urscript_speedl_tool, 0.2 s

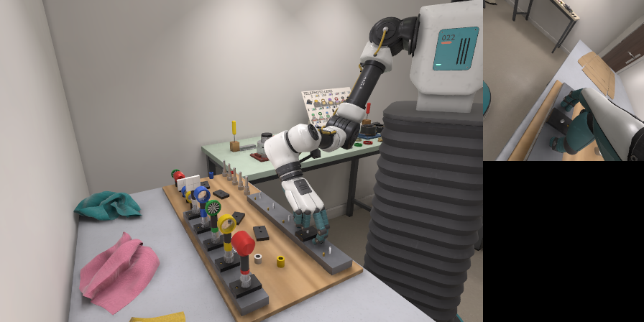R 155 410 606, 0 100 0, 45 0 -89, 62, tips 15 7 124, 23 86 125, 6 83 125, -10 41 63, -21 39 56. Base. Camera 459, -1 34 94, 100 4 0

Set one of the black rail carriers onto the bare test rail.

speedl(in_tool([0.000, 0.000, 0.000, 0.00, 0.00, 0.00]), a=5)
rq_move(99)
set_thumb([0.001, 0.021, 0.000])
set_index([0.003, -0.009, 0.000])
set_middle([0.000, -0.008, -0.001])
set_ring([0.000, 0.000, 0.000])
set_little([0.001, -0.002, 0.005])
set_base([0.000, 0.000, 0.00])
